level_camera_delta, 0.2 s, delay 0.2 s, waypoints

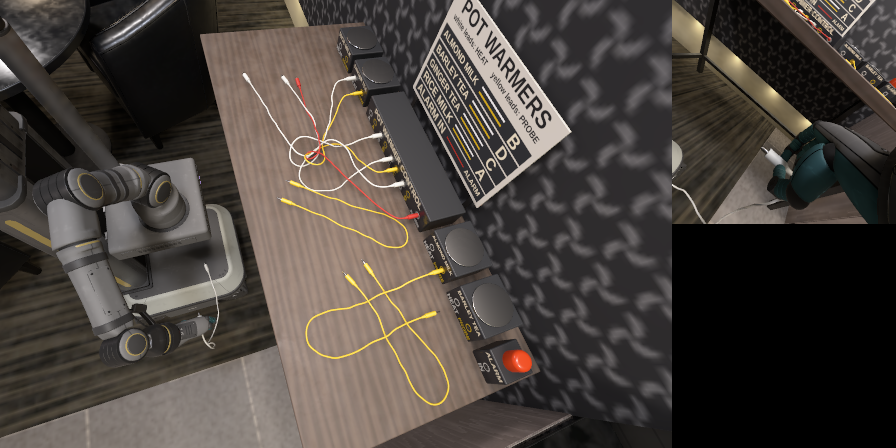R -202 901 99, -3 99 10, 96 0 29, 1, tips 15 29 90, 15 47 92, 6 38 52. Base. Camera 1591, 14 90 41, 99 -16 0

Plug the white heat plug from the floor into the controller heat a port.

R500457500500500500499t502516492i504484488m500500500 B500500500
